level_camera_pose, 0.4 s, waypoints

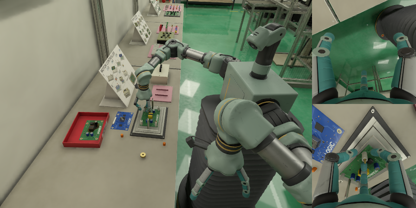R -59 771 960, 1 100 1, 100 -1 8, 37, tips 0 -27 146, 23 14 147, -23 13 146. L 176 512 316, 0 100 0, -5 0 100, 142, tips 0 82 147, 71 -41 147, -71 -41 147. Base. Camera 823, 1 61 79, 100 -1 0
R485693490501600501600499508037t500500500i500500500m500500500 L544628329500600500495500600142t500500500i500500500m500500500 B500500500

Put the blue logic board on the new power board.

R485692490501600501600499508043t500497500i502501500m497501500
